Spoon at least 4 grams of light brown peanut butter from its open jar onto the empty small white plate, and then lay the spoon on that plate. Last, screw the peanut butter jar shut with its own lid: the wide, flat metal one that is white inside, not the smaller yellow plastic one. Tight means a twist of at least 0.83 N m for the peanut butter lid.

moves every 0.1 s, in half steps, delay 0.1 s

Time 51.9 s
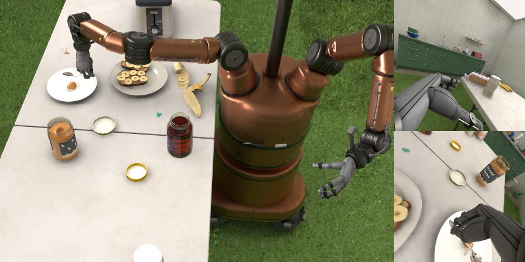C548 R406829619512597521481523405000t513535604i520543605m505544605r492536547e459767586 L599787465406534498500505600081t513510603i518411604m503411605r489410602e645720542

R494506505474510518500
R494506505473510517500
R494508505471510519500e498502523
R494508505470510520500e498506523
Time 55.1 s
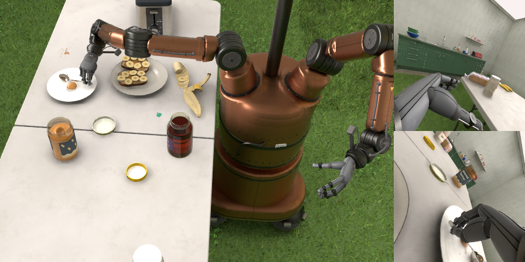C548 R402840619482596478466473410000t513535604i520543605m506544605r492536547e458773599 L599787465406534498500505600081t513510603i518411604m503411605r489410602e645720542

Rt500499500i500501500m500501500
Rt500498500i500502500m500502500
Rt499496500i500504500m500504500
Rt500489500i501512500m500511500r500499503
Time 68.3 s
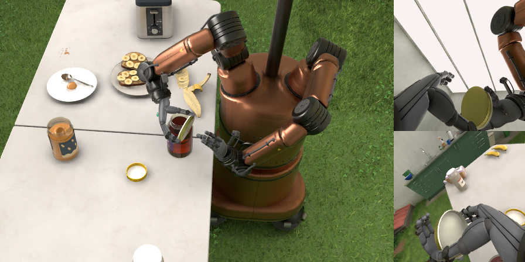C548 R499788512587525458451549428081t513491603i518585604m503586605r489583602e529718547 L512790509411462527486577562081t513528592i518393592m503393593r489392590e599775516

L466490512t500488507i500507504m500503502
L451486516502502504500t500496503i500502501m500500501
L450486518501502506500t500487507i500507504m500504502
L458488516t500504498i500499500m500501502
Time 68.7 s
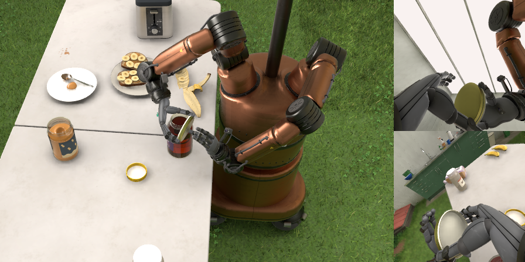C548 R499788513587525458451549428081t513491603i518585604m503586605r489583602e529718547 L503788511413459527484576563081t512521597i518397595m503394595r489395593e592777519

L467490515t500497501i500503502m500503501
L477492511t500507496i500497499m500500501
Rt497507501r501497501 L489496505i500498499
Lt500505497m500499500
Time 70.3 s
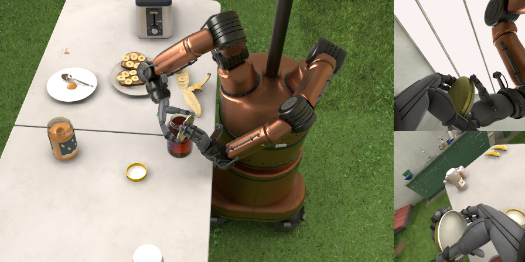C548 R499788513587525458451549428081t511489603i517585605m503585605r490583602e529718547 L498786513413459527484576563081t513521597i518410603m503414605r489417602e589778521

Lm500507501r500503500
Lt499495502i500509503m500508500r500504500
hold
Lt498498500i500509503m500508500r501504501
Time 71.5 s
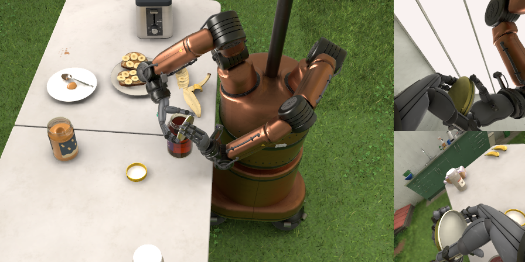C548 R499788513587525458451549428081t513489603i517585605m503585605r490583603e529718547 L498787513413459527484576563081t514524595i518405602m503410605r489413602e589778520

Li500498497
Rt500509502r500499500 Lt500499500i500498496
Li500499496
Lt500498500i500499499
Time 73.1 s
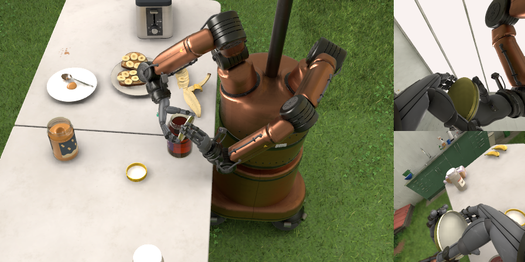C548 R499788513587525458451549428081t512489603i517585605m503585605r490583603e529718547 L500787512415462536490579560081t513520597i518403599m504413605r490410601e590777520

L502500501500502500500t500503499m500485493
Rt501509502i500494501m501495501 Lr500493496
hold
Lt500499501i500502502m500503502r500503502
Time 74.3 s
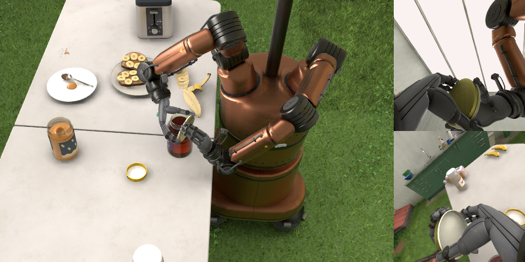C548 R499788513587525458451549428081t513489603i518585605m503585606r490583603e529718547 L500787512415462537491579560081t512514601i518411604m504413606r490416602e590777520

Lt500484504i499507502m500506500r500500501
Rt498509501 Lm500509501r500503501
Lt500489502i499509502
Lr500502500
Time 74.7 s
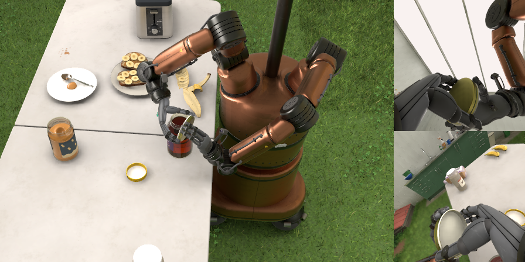C548 R499788513587525458451549428081t514490603i518585604m504586606r490583603e529718547 L500787512415462537491579560081t512509603i517411604m503413606r489416603e590777520

Rt496508501m500494500
hold
hold
L500496503
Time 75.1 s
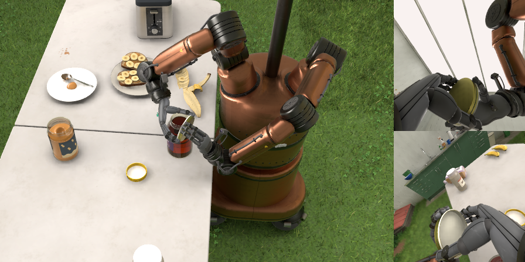C548 R499788513587525458451549428081t514491603i518586604m503586605r490583603e529718547 L500787512415462537491579560081t512509603i517411604m503413606r489416602e590777520

Lt500491502r500502500
hold
L500498500
hold
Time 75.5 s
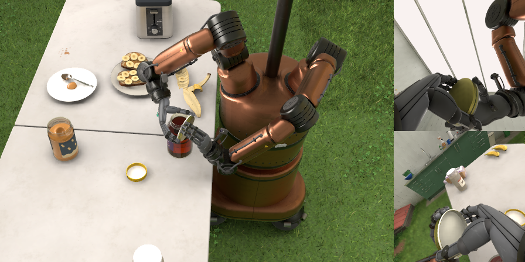C548 R499788513587525458451549428081t514490603i518586604m503586605r490583603e529718547 L500787512415462537491579560081t512509603i517411604m503413606r489416602e590777520

Rt495505501i500494502m500495501
Rt494502500i500495502m500496501
Rt495501499i500495501m500497500r501500500
Rt497501500i500496501r500501500
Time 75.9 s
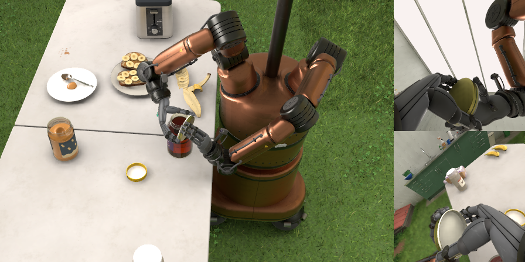C548 R499788513587525458451549428081t512488603i518585605m503585606r490583603e529718547 L500787512415462537490579560081t512509603i518411604m503413606r489416602e590777520

Rt498501500m500498500
Rt499501500i499498500m500499500
Rr500501499
Li500508502
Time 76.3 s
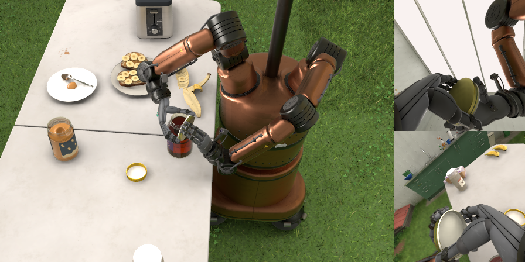C548 R499788513587525458451549428081t513487602i518585605m503585605r490584603e529718547 L500787513415462537490579560081t513509603i518411604m503413606r489416602e590777520

Rt498501500i500498501
Rt499500500i500499501 L500498500
Ri500499500m500499500
Rt500499499i500501499m500502500r500501501
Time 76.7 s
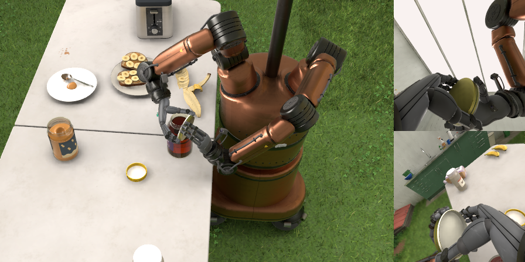C548 R499788513587525458451549428081t514487602i518585605m503585605r490585602e529718547 L500786512415462537491579560081t513509603i518412604m503413606r489416602e590777520

Rt500497498i500504499m500504500r500504501
Rt500494497i500507498m500509497r500509498
Rt500487493i500519490m500514493r500515492
Rt499491495i500515491m500514492
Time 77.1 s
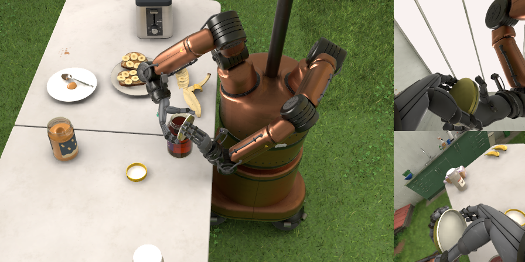C548 R499788513587525458451549428081t514480599i518593602m503593603r490593600e529718547 L500786512415462537491579560081t513509603i518412604m503413606r489416602e590777520

Rt498495496m500511493r500509494
Rr500506496
Rt500500499
hold
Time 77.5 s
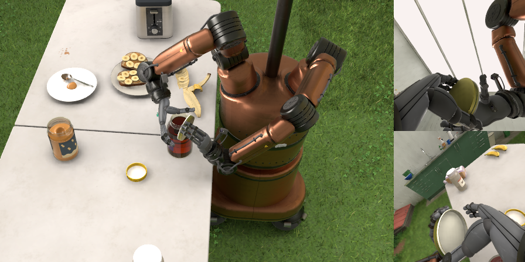C548 R499788513587525458451549428081t512475595i518604595m503604596r490603593e529718547 L500786512415462537491579560081t513509603i518412604m503413606r489416602e590777520

hold
hold
R475492514t500499499i500503497m500503497r500504498
R447484528t500494495i500506495m500507495r500507495 Lt498490502r501502501
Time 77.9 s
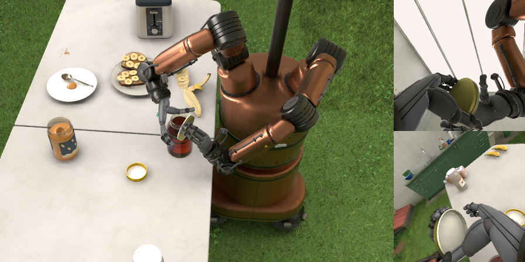C548 R496787514587525458451549428081t512474594i518605594m503605595r490606592e527718547 L500786512415462537491579560081t513509603i518412604m503413606r489416602e590777520

R431482533500502500500
R429486532502504501500m500504497e452508507 L500500500501498498500
R429498532504512505500e458514499 L503498500504492488500
R426510533506520509500 L506498499507486478500
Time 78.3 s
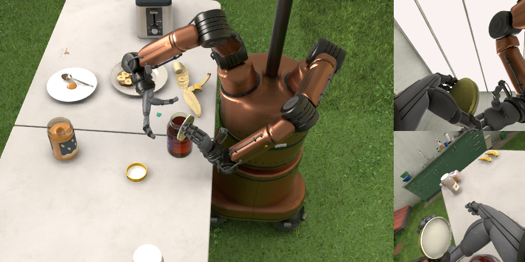C548 R482785520585527454447549431081t512469589i518610590m503611591r490611588e517719549 L500787512413465534492579561081t512509603i518412604m503413606r490416603e591775519

R427516536503522512500 L508498499510480470500
R430518538501524513500 L508500499512478464500
R424518543498526513500e454516508 L508498499513476462500
R418518551493528512500e445520511 L510498497512474459500
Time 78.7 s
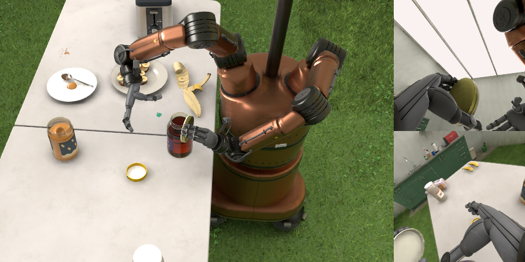C548 R466789528573535441431544442081t512469589i518610590m503611591r490611588e508722551 L501787511403486517501574567081t512509603i518412604m503413606r490416603e599762518

R412520559491530513500e436522520 L508498496514474458500
R409518562488530513500e433524527 L507496498515472456500
R413518558488528513500e437528525 L507498498514470453500
R418520551488528513500e442532522 L507498498516470452500
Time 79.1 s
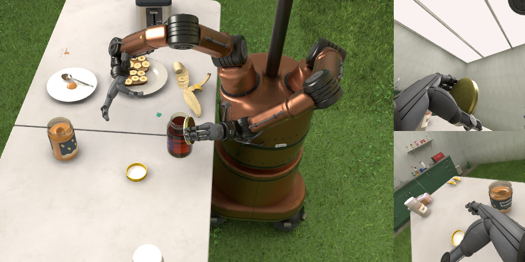C548 R446793540555535424417533455081t512469589i518610590m503611591r490611588e494727556 L503788510402517497509564576081t512509603i518412604m503413606r490416603e603746522

R420522545489528515500e446536520 L506498495517470450500
R418524541489528515500e450540518 L506498495517468450500
R416528537491528516500e451544516 L505498494517468450500
R415530534491530516500e455546514 L505500494517468450500
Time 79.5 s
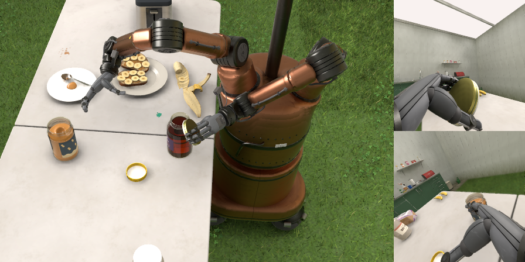C548 R427799549534533412406520471081t512469589i518610590m503611591r490611588e482736560 L504789509417553481512550586081t512509603i518412604m503413606r490416603e602729534

R415532532491532516500e459546512 L506498492517466450500
R414534529491532516500e462550512 L506498492517468450500
R415534527491530516500e463552513 L503498492516468452500
R418536524492528514500e469552512 L503500492514470453500
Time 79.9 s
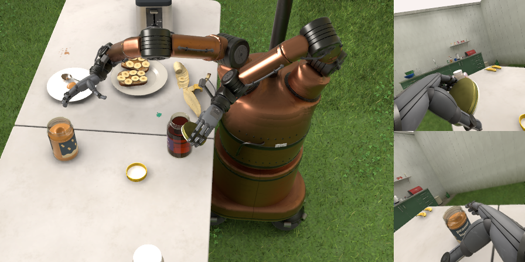C548 R408806555510529405401507492081t512469589i518610590m503611591r490611588e474747563 L506790507447580473507536593081t512509603i518412604m503413606r490416603e596719547

R429536515493526512500e474548508 L502502494515472456500t500490503
R448536504496520509500e482544501 L504504495515472456500
R471538486498512506500 L504504495514474458500
R488538476 L504504495513476462500
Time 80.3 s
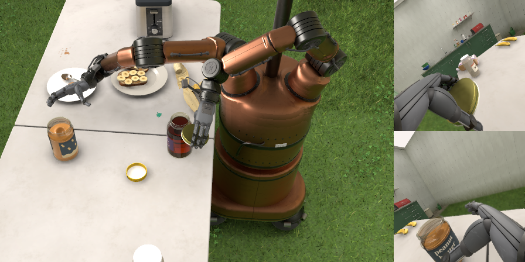C548 R395814556494526404400500506081t512469589i518610590m503611591r490611588e469757563 L507791506480595475497525597081t512513602i518412604m503413606r490416603e586722551

R499522482 L502502494512478467500t500488503r500501500
R500506493 L502502497509482472500
L501502498506490482500
hold
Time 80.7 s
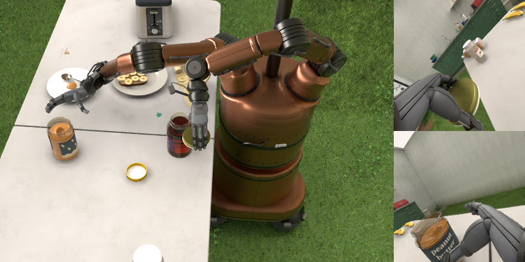C548 R395817553493526404400500507081t512469589i518610590m503611591r490611588e469758562 L508791505502598481490519598081t512511603i518412604m503413606r489416603e578728552

hold
hold
hold
hold
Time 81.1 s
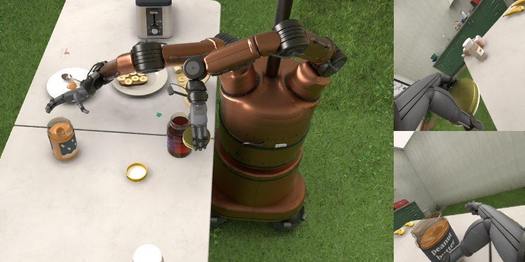C548 R395817553493526404400500507081t512469589i518610590m503611591r490611588e469758562 L508791505502598481490519598081t512511603i518412604m503413606r489416603e578728552

R499510474t500504504i499497503m500497503r500495504
R497522450t500501500i499499500m500499500
R495528436497500500500t500502502i500495504m500496504
R495526439i500498501m500499500e509522474
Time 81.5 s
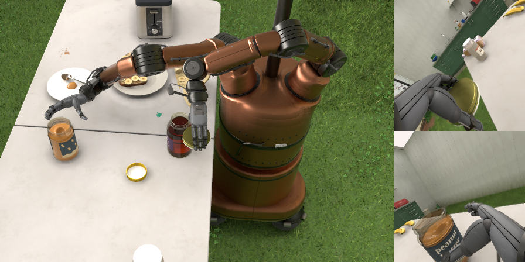C548 R394822543494525403400500507081t513471591i518607592m503608593r490607592e470761560 L508791505502598481490519598081t512511603i518412604m503413606r489416603e578728552

R498520449t500500499i500499501
R498512459t500502502m500499500
R498508466t500499499i500500501 L502500501
R499506472t500501501i500498501m500498502
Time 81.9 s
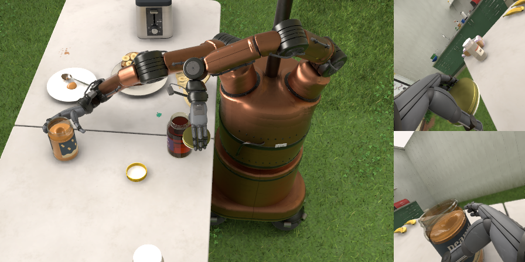C548 R394825534493525403400500507081t513472592i518607593m503607593r490606592e472763556 L508791505502598481490519598081t512511603i518412604m503413606r489416603e578728552

R500504483i500499501m500501500
Ri500499500m500501500
Rm500501500
R500498500i500499500m500499500
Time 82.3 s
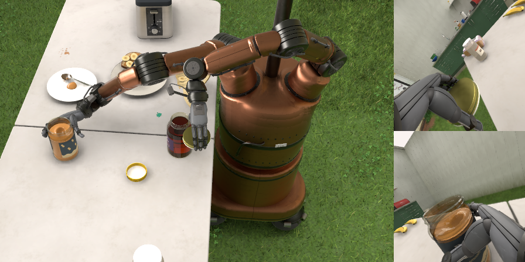C548 R394825533493525403400500507081t513472592i518605593m503608594r490606592e472764555 L508791505502598481490519598081t512511603i518412604m503413606r489416603e578728552

Rt500502502i500496503m500495504r500495504
Rt500504504i500497503m500495504
Ri500497503m500495504r500494504
Rt500504502i500496503m500495503r500494504
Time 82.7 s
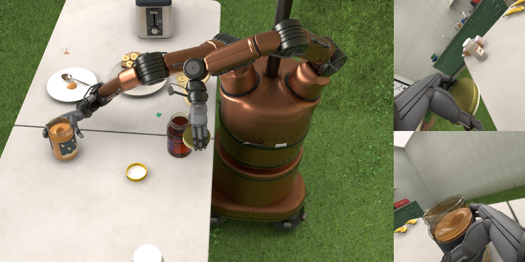C548 R394825533493525403400500507081t513475595i517602596m503603597r490602595e472764555 L508791505502598481490519598081t512511603i518412604m503413606r489416603e578728552

Rt500503502i500494504m500495504r500494504
Rm500495503r500495503
Rt500497498i500495503m500495503r500494503
Rt500495496i500495503m500494503r500494503
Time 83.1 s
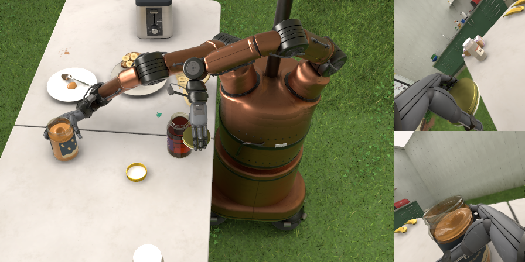C548 R394825533493525403400500507081t513478597i517596600m503597601r490595599e472764555 L508791505502598481490519598081t512511603i518412604m503413606r489416603e578728552

Ri500495503m500495503
Rt500498498i501500500m500495503r500495502
Ri500500499m500495502r500495501
Rm500495501
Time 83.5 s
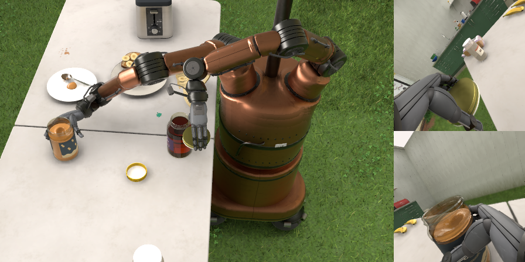C548 R393825533493525403400500507081t513473593i518595601m503591605r490590602e472764555 L508791505502598481490519598081t512511603i518412604m503413606r489416603e578728552

Rt500499500m500495501r499500500
Rt500501500i500501500m500501500r500499500
Rt500511506i500494503m500497501r500497501
Rt501524511i500484505m500491501r500494501
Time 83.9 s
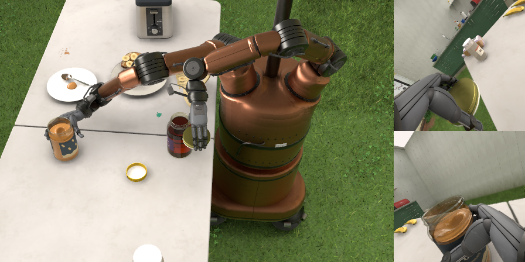C548 R393825533493525403400500507081t513475595i518594601m503589605r490589602e472764555 L508791505502598481490519598081t512511603i518412604m503413606r489416603e578728552

Rt502539511i499475505m500485501r500492502
Rt502536507i499479503m500486501r500492502
Rt502537504i499472504m500478498r500492501
Rt501542501i500472504m500477498
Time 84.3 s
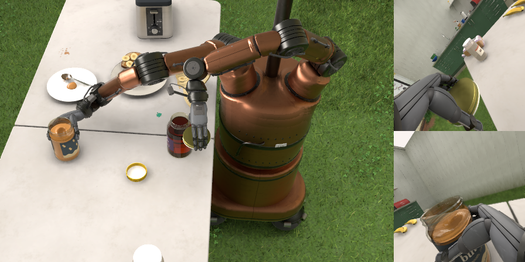C548 R394825533493525403400500507081t514487602i517586605m503584606r490585603e472764555 L508791505502598481490519598081t512511603i518412604m503413606r489416603e578728552

hold
Rt500544501m500481498
Rr500494501
R501498498
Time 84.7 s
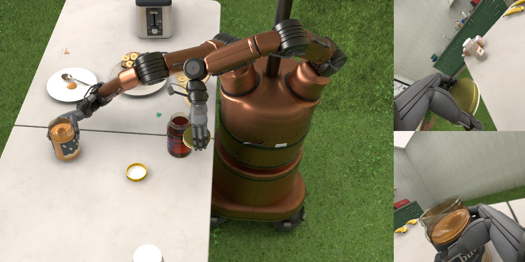C548 R394825533493525403400500507081t514488602i518587605m503584606r489585603e472764555 L508791505502598481490519598081t512511603i518412604m503413606r489416603e578728552

R509480494501496498500
R518460489503490500500
R529450484502484501500t500541500m501478498r501492501e516466492
R539454481500478500500
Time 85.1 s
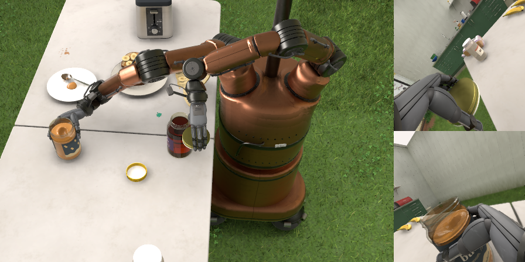C548 R397819531500526404400500500081t512489603i517589604m502586605r489587602e474759554 L508792505502598481490519598081t512511603i518412604m503413606r489416603e578728552

R549468477501472498500
R555478473500466500500
R560486469500462500500t501539500m502475498r501489502
R561488468500462500500
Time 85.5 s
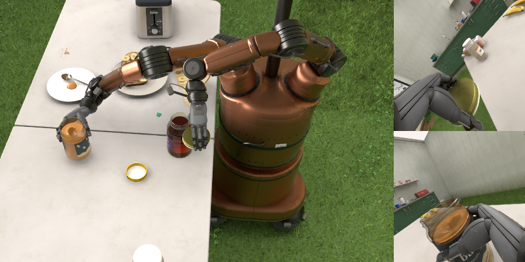C548 R410815525523527406403501476081t512489603i517589604m502586605r489587602e476756553 L508791505502598481490519598081t512511603i518412604m503413606r489416603e578728552

R562488466500462500500e507504488
R562488466499462502500
R563490465500462500500
R564490467498462499500
